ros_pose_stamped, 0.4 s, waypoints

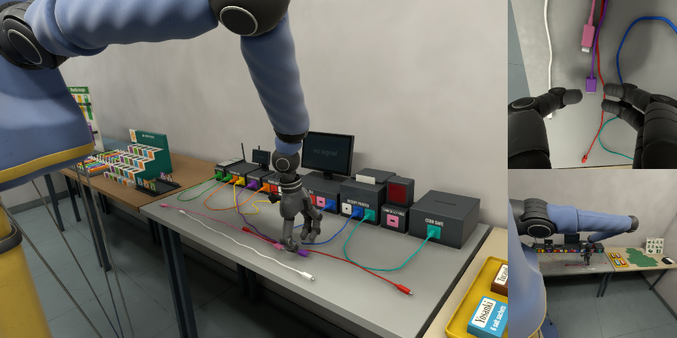R 421 -688 39, 9 -10 -99, 99 -10 10, 30, tips 0 -27 159, 15 26 160, -15 26 160. Base. Camera -368 -1119 570, 77 56 -31, 57 -82 -9
pose: {position: {x: 0.4214, y: -0.6879, z: 0.0389}, orientation: {x: 0.743, y: 0.666, z: 0.001, w: 0.067}}
gripper: {position: 0.0302}
thumb: {thumb_x: 0.0000, thumb_y: -0.0271, thumb_z: 0.1587}
index: {index_x: 0.0152, index_y: 0.0255, index_z: 0.1598}
middle: {middle_x: -0.0152, middle_y: 0.0257, middle_z: 0.1605}
base: {forward: 0.0000, left: 0.0000, turn_left: 0.000}

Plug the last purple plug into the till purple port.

pose: {position: {x: 0.4237, y: -0.6766, z: 0.0113}, orientation: {x: 0.738, y: 0.672, z: -0.004, w: 0.061}}
gripper: {position: 0.0303}
thumb: {thumb_x: 0.0000, thumb_y: -0.0270, thumb_z: 0.1587}
index: {index_x: 0.0152, index_y: 0.0260, index_z: 0.1598}
middle: {middle_x: -0.0152, middle_y: 0.0262, middle_z: 0.1597}
